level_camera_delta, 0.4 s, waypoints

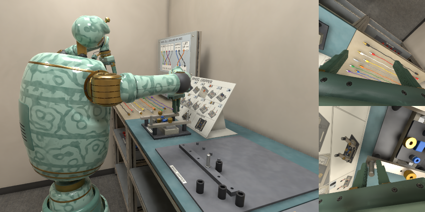R 99 301 1136, 0 100 0, -64 0 -77, 22. L -305 114 1269, 16 98 13, -65 0 76, 110. Base. Camera 388, 0 24 97, 100 0 0

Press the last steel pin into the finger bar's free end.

R501484499500500501500 L500500499499500500500 B500500500
